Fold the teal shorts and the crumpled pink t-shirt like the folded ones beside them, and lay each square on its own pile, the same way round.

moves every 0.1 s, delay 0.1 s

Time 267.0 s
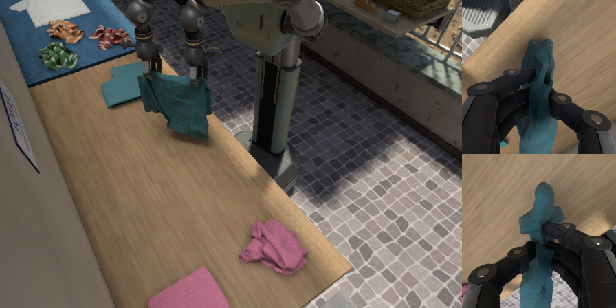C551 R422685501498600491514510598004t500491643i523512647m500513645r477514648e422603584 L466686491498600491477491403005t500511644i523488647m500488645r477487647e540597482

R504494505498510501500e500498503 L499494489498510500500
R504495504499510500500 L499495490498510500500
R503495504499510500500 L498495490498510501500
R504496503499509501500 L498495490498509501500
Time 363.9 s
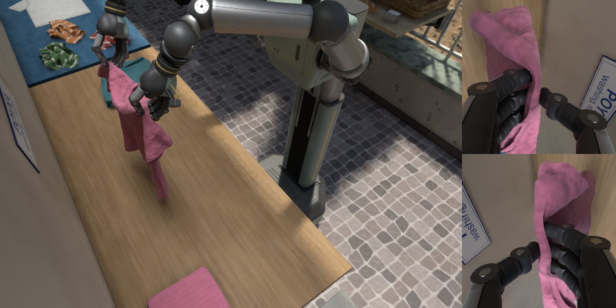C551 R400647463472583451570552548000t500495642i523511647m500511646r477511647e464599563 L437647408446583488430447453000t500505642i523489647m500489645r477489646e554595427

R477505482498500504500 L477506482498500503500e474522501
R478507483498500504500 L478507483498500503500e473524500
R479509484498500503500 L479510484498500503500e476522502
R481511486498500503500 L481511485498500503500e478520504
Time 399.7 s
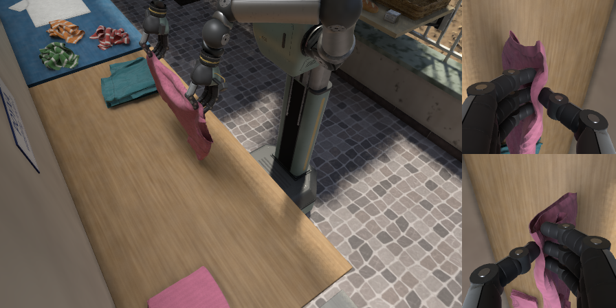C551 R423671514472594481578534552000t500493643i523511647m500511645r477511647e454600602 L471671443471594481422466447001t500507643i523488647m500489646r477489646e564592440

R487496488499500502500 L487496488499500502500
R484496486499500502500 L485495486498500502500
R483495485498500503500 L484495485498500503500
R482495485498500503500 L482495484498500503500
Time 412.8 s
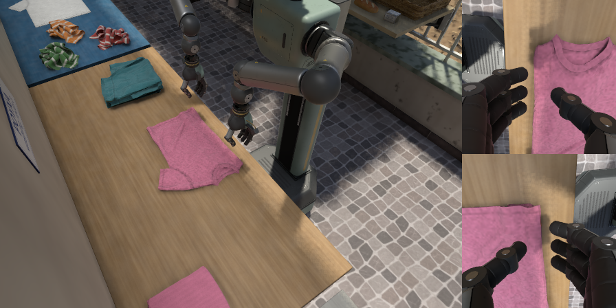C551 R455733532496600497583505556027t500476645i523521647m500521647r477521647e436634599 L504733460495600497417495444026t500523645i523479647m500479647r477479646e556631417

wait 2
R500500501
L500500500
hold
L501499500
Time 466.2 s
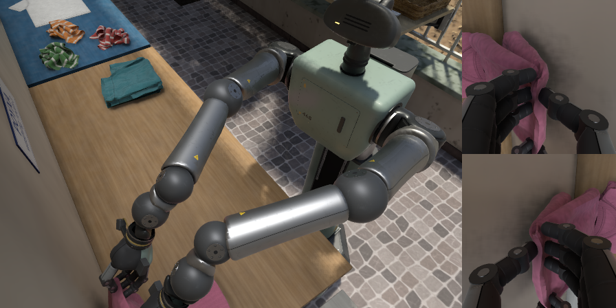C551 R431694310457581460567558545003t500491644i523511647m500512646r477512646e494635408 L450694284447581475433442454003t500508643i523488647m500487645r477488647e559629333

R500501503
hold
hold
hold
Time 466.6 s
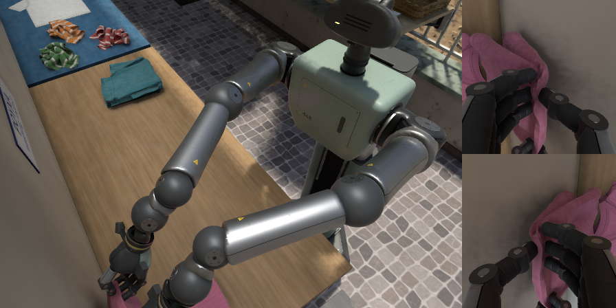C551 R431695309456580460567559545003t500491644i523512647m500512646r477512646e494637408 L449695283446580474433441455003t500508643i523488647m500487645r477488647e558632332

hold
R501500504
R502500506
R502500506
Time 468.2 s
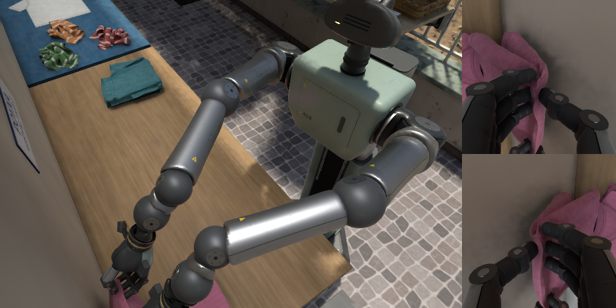C551 R432697311456580460567559545003t500491644i523512647m500512646r477512646e491635410 L449697284446580474433441455003t500508643i523488647m500487645r477488647e559632331

R507508507 L508509505
R508509507 L509509506
R509509508 L509510507
R510510508 L509510507
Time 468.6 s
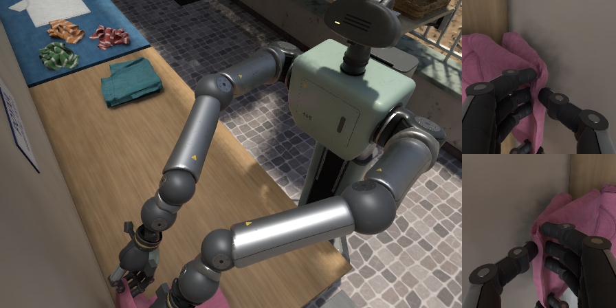C551 R434701312456580460567559545003t500491644i523512647m500512646r477512646e487634414 L452701285446580474433441455003t500508643i523488647m500487645r477488647e563632328

R510510509 L511510508
R512511509 L512510509
R512511509 L513510509
R513511510 L513511509
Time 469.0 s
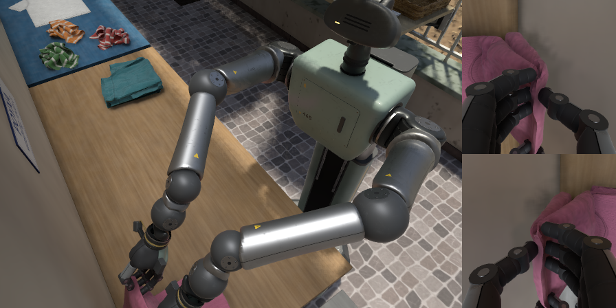C551 R438706315456580460567559545003t500491644i523512647m500512646r477512646e483633418 L456706288446580474433441455003t500508643i523488647m500487645r477488647e568632324

R514511511499500501500 L514511510
R515512511 L514512510500500501500
R514513510 L514512510
R514513510e498502501 L514513510499500501500
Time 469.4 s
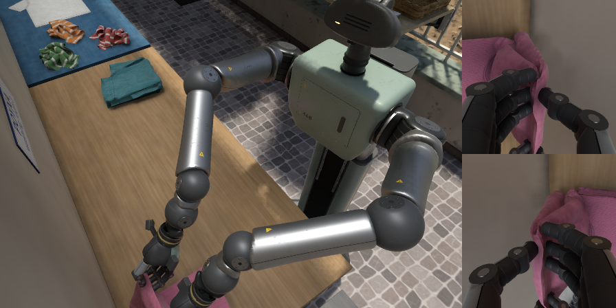C551 R445712320455579459566560545003t500491644i523511647m500512646r477512646e479633422 L463712293445580474434440455003t500508643i523488647m500487645r477488647e575633319

R514514510499500501500 L514514510
R513513510 L514514510
R514514511499500501500 L515514511499500501500
R514513510 L514514511
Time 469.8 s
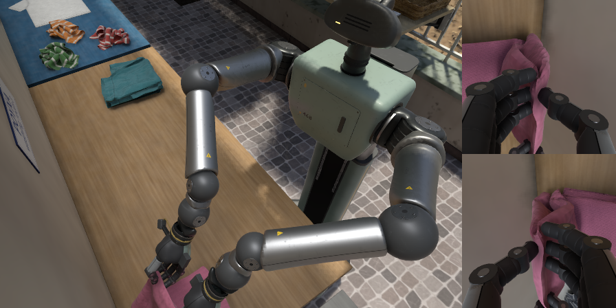C551 R450718323454579458565561544003t500491644i523511647m500512646r477512646e478633423 L468717296445579473435439456003t500508643i523488647m500487645r477488647e578634317

R514514510500500501500 L514514510499500501500
R513514510499500501500 L514513509
R513514510499500501500 L513513509500501501500
R513514510 L513514510500500501500
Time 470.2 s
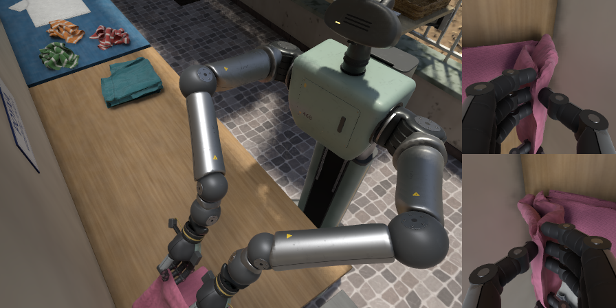C551 R456724327453578457564563544003t500491644i523511647m500512646r477512646e476635424 L473724300444578472436437456003t500508643i523488647m500487645r477488647e583636314

R512513509499500501500 L513513509499500501500
R512512509 L512513509499500501500e505506497
R512512509500500501500 L511512508499500501500e503505498
R511512509500500501500 L511511509e503505498
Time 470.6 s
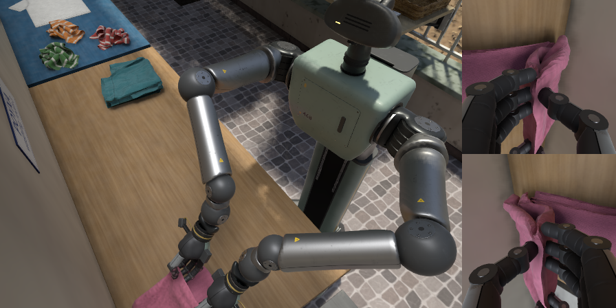C551 R461730330452576457564564543003t500491644i523511647m500512646r477512646e475637424 L479730303442576471437436457003t500508643i523488647m500487645r477488647e586639312

R511511508499501501500 L511510508499500501500
R510510508499501501500 L510510508e507513495
R509509507499500501500 L510509508500500501500e506514495
R509507507 L509508507500500501500e506512496
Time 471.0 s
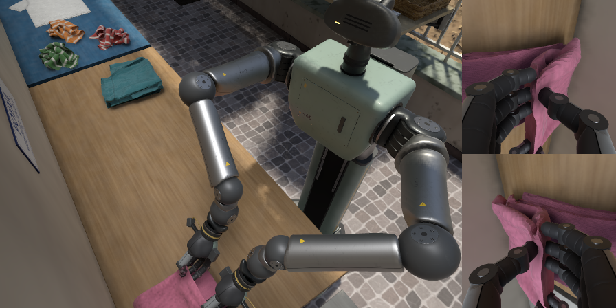C551 R465735333451575456563565542003t500491644i523511647m500512646r477512646e476640423 L483735306441575470437435458002t500508643i523488647m500487645r477488647e589642310

R509507507500500501500 L508507506499500501500e505510497
R507506506 L507506506
R507506506499500501500 L507505506
R506505505 L506505505499500501500
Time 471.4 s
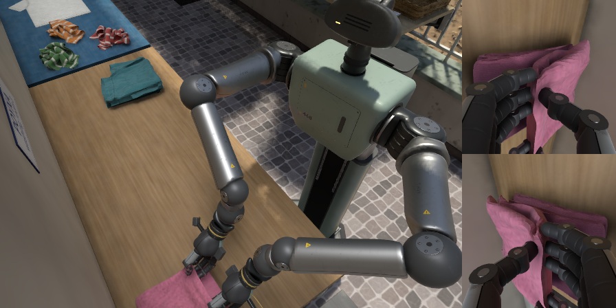C551 R469739336450575456562566542003t500491644i523511647m500512646r477512646e476641422 L486739309440574470438434458002t500508643i523488647m500487645r477488647e591646309

R503502504
R501500502 L501500502
hold
hold
hold
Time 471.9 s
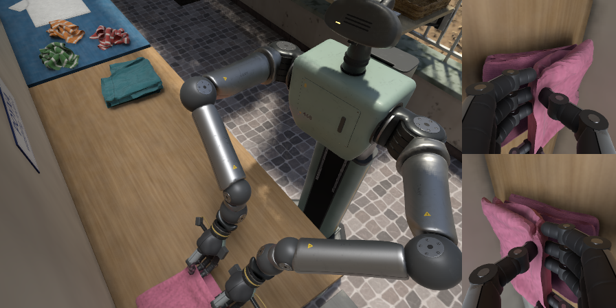C551 R470740337450574455562567542003t500491644i523511647m500512646r477512646e476643422 L488740310440574469439433458002t500508643i523488647m500487645r477488647e592647308

hold
R500498501
R500498500e502499498 L500498501
R500498500e503498497
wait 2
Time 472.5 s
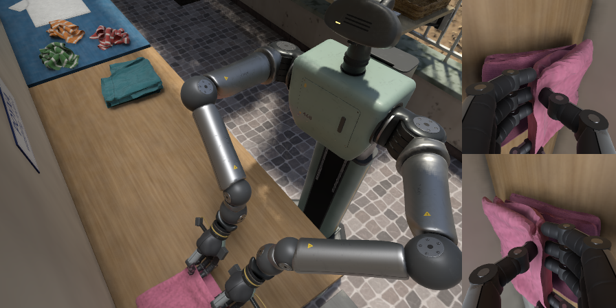C551 R470740336449574455561567541003t500491644i523511647m500512646r477512646e477642421 L488740310440574469439433458002t500508643i523488647m500487645r477488647e592647308

hold
R502501502 L502501503
R504503503 L504503504
R506505505499500501500 L506505505500500501500
R506506506 L507505505
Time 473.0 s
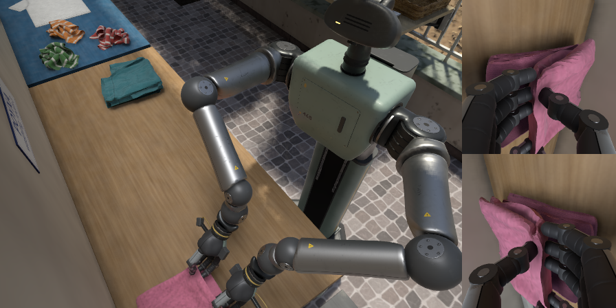C551 R471742337449574455561567541003t500491644i523511647m500512646r477512646e477642421 L489742311439573469439432458002t500508643i523488647m500487645r477488647e593648308

R507506506 L508506506499500501500
R508506506 L508507507
R508506507500500501500 L508507507
R508506507 L508505506e503508498
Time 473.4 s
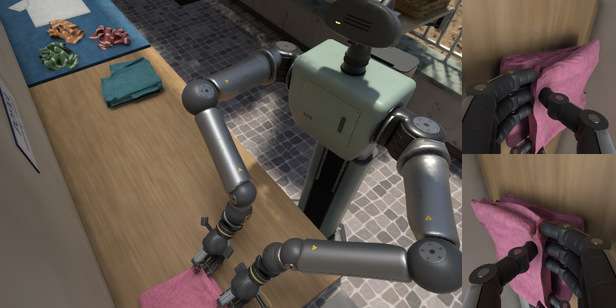C551 R474744339449573455561568541003t500491644i523512647m500512646r477512646e477644420 L492744312439573469440432459002t500508643i523488647m500487645r477488647e594649307

R507504506 L506503506e505510498
R505502504 L505502505e506510499
R503501503 L503501503
hold
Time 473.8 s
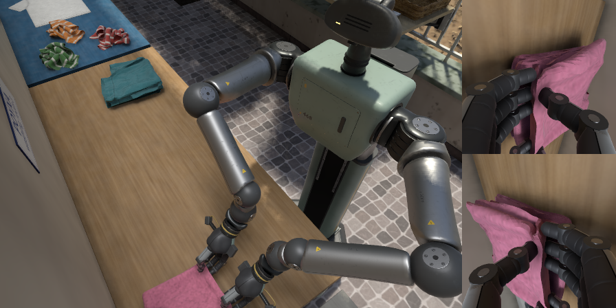C551 R476746341448573455560568541003t500491644i523512647m500512646r477512646e478645419 L494746314439573469440432459002t500508643i523488647m500487645r477488647e597653307

hold
hold
R500497501t500494501i500501500m500501501r500501500 L501497502t500508502i500499500m500499501r500499499
R500494501t500489501i500505500m500505501r500505500 L501495501t500513502i500495500m500495502r500495499
Rt500485501i500508500m500510501r500508500 L500495501t500518502i500491500m500491502r500490499
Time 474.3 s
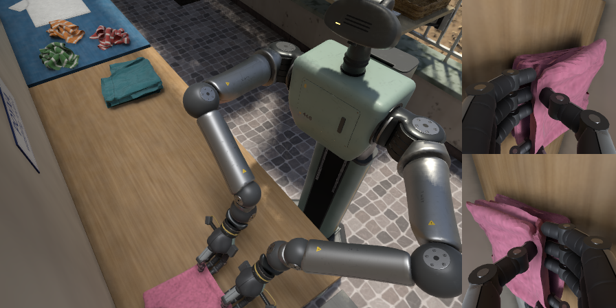C551 R477745341448573455560568541009t500487645i523513647m500513647r477513646e478645420 L494746314439573469440432459009t500513644i523487647m500486646r477487646e598653306

Rt500485500i500509500m500512500r500509500 Lt500517501i500491500m500490501r500491500
Rt500493500m500507500 Lt500508500m500494500
R501499502t500498500m500502500 L500499502t500501500
R504499504500500499500 L504499503i500499500m500500499
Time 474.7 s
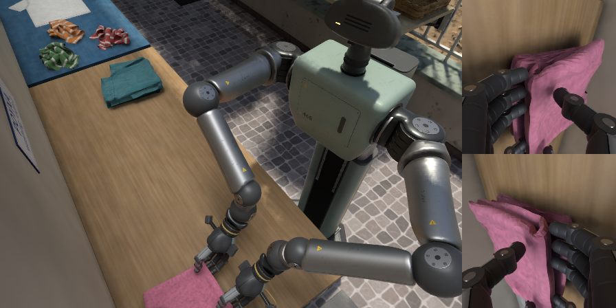C551 R477745341448573455560568541030t500475645i523521647m500523647r477521646e478645420 L494745314439573469440432459030t500526645i523478647m500478647r477478646e598652306

R507498506 L507498505501500499500
R508497508501500499500t500501500 L510497506501500498500
R509497509501500498500 L511497507501500497500
R508496510502500496500 L511495506502500497500
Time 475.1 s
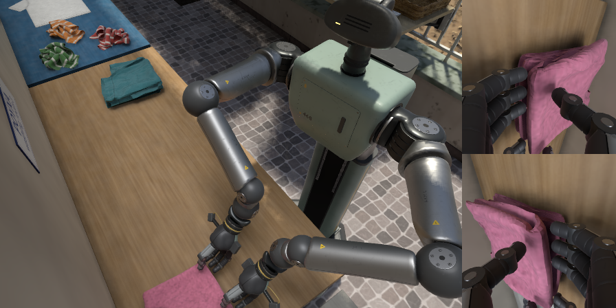C551 R479745343450574456561567542028t500476645i523522647m500522647r477522646e478644420 L498745316440574470438433458028t500524645i523478647m500478646r477478646e599652306

R507493511503500495500 L511493504503500496500
R506489512504500494500 L511489502504501494500
R505485512504500493500 L512485501504500492500
R504483513505500493500 L513484501504500492500
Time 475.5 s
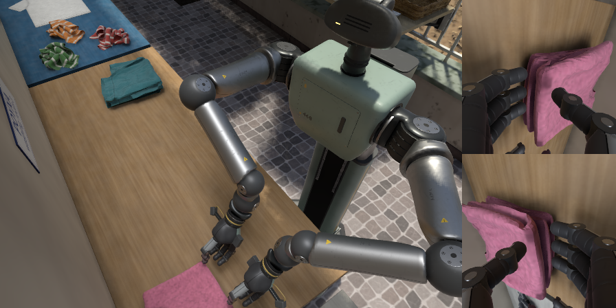C551 R482741347456580459566560545028t500476645i523522647m500522647r477522646e476642423 L502741317445580474434440455028t500524645i523478647m500478646r477478646e602649306

R504483513505500493500e494485512 L513483501505500493500
R504483513504500493500 L513482500505500493500
R504483513504500494500 L512482499504500493500
R504482513504500494500 L512482499504500493500
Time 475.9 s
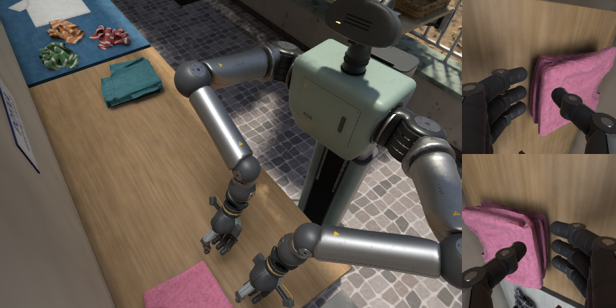C551 R484734353464587465572549549028t500476645i523522647m500522647r477522646e472635429 L508734317454587480428451451028t500524645i523478647m500478646r477478646e605642306

R503481513504500493500 L512481499504500494500
R503481513504500494500 L512481499504500494500
R502481512504500494500 L511481499503500494500
R502482511504500495500 L510482499503500494500
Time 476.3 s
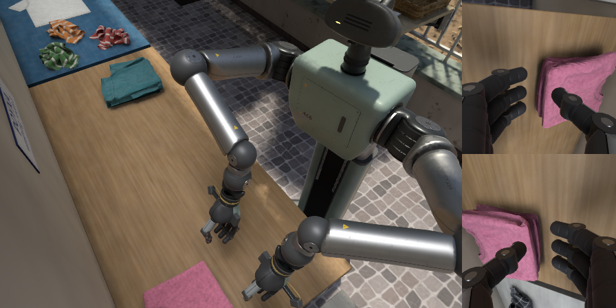C551 R486727358472591470576540552028t500476645i523522647m500522647r477522646e470630435 L514727316462592486424461448028t500524645i523478647m500478646r477478646e608637307

R501483511504500495500 L509482499503500495500
R501483510503500496500 L508483498503500496500e502488503
R501483509502500496500 L508484498502500496500
R501485509502500496500 L507485498502500496500
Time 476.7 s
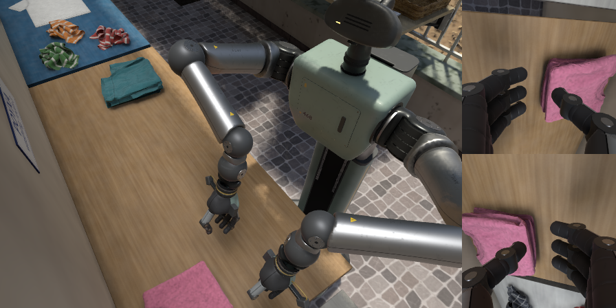C551 R486719363480595475579531554028t500476645i523522647m500522647r477522646e468625441 L518719315469595490421469447028t500524645i523478647m500478646r477478646e610631308

R500486508502500497500 L506486499502500497500
R499488507502500498500 L505488499501500497500
R500490506 L504489499501500498500
R500494503500501499500
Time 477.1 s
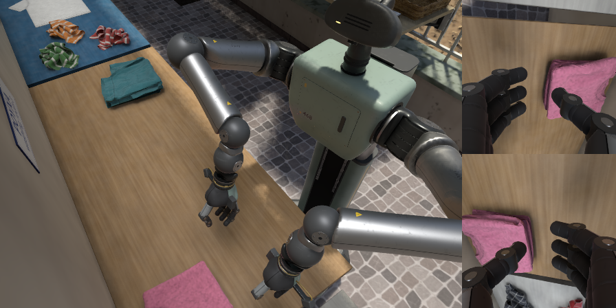C551 R486714365483596478580527554028t500476645i523522647m500522647r477522646e467623445 L521713314473596493420474446028t500524645i523478647m500478646r477478646e611629309

L501498501
hold
hold
hold
R501497507501499500500t500498500i500502500m500502500r500502500 L503496504t500502500i500498500m500498500r500498500
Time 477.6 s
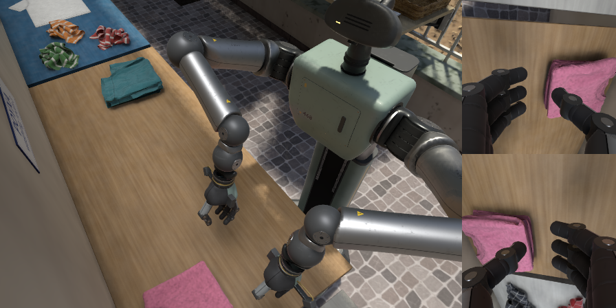C551 R486713365483596478580526554028t500476645i523522647m500522647r477522646e467623445 L521713314473596493420474446028t500524645i523478647m500478646r477478646e611628309

R502494513t500495500i500506500m500505500r500505500e500493507 L506494507499499499500t500505500i500495500m500495500r500495500
R502491517501499500500t500492500i500509500m500508500r500509500e502486511 L509491510t500508500i500492500m500492500r500491500
R502490519t500489500i500511500m500510500r500511500e504483512 L510490512500499499500t500511500i500489500m500489500r500489500
R502489521502499500500t500488500i500511500m500511500r500512500e502486514 L511489512500498499500t500512500i500488500m500488500r500488500
